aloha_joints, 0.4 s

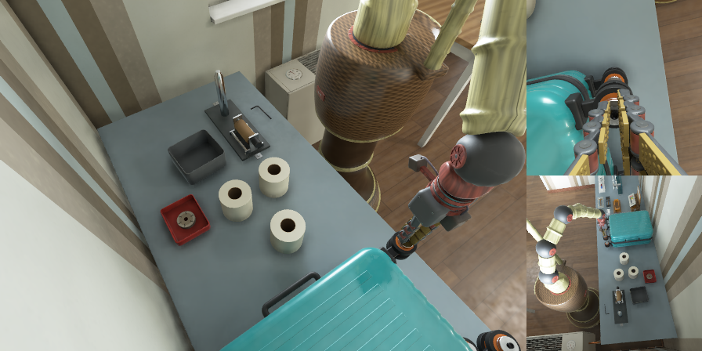R joints -67 30 28 79 0 43 -26, 278 593 217, 0 0 -100, -100 -7 0, 8. Torso joints 321. Base. Camera 652 736 828, -17 -54 -83, -95 32 -2
[-1.176, 0.519, 0.490, 1.377, -0.005, 0.754, -0.459, 0.06, 0.321, 0.000, 0.000, 0.000]

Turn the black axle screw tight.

[-1.183, 0.515, 0.492, 1.376, -0.001, 0.756, 0.518, 0.00, 0.321, 0.000, 0.000, 0.000]
